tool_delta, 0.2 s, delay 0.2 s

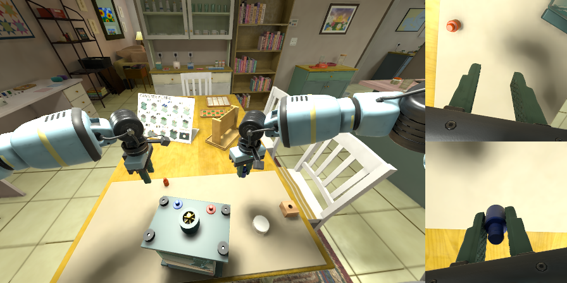R 116 424 347, 1 100 0, -94 1 -34, 22. L -227 409 322, 0 100 0, 11 0 -99, 37. Base. Camera 618, 0 62 78, 100 0 0

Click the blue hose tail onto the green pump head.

R525620457499500464478 L460452561501499474500 B500500500
